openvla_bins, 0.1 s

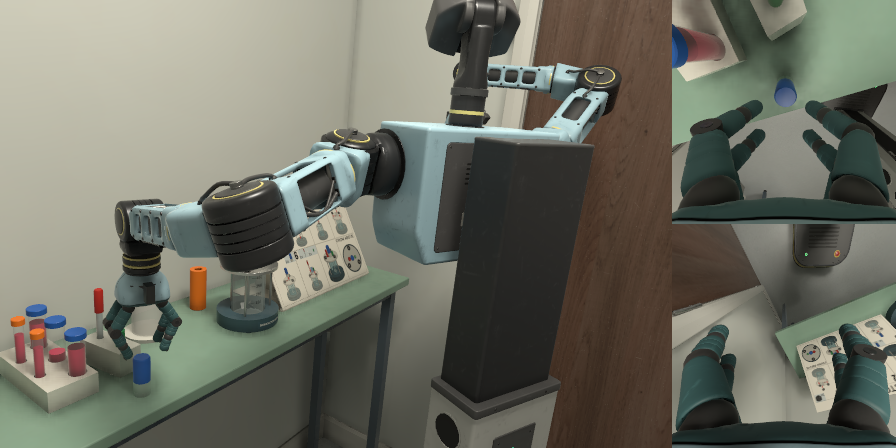R 324 -175 1353, -8 97 24, -86 6 -51, 112, tips 19 -66 131, 19 66 131, -19 66 131, -19 -66 131. L -334 206 872, -8 97 24, 81 -8 58, 44, tips 19 30 131, 19 -30 131, -19 -30 131, -19 30 131. Base. Camera 546, 8 -97 -24

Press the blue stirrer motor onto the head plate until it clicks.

128 128 128 128 128 128 255 128 128 128 128 128 128 128 128 128 128 128 128 128 129 128 128 128 128 100 128 128 128 128 128 128 128 128 128 128 128 128 128 128 128
